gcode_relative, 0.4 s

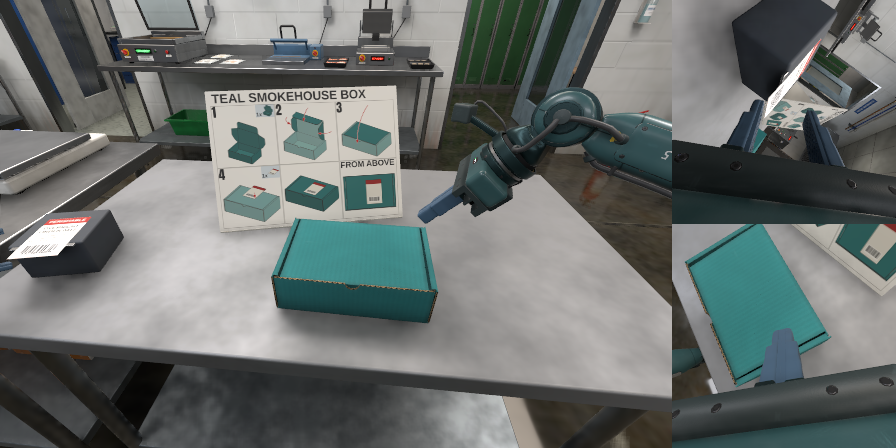R 532 -105 143, 20 59 -79, 94 -33 -1, 0. L 437 571 100, 81 -50 -32, 43 12 89, 45. Base. Head 5 36. Camera 117 7 412, 81 7 -58, 8 -100 0

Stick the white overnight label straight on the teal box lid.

T1 G91 G1 X0.0 Y0.0 Z0.0 A0.0 B0.0 C0.0 S0.3
T2 G91 G1 X11.6 Y-6.9 Z-5.6
